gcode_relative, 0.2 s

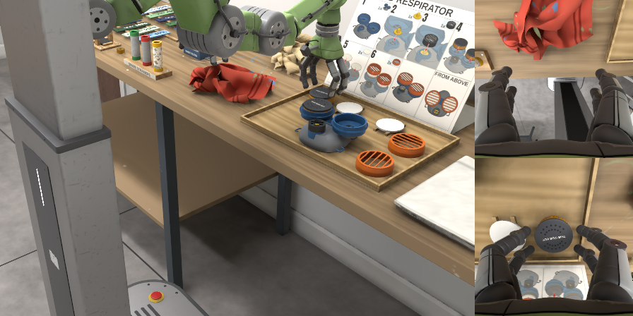R 605 -54 48, 0 0 -100, -7 100 0, 71, tips 19 -43 146, 18 43 146, -18 43 147, -18 -43 147. L 357 154 146, 0 0 -100, 0 -100 0, 126, tips 18 74 147, 18 -74 147, -18 -74 147, -18 74 147. Base. Camera -506 -1108 716, 53 68 -51, 79 -61 0

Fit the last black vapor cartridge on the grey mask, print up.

T1 G91 G1 X0.4 Y0.2 Z-7.8 A0.0 B0.0 C0.0 S67.7
T1 M100 (thumb) 0.0 3.6 0.0
T1 M100 (index) 0.0 -3.3 0.0
T1 M100 (middle) 0.0 -3.3 0.0
T1 M100 (ring) 0.0 3.4 0.0
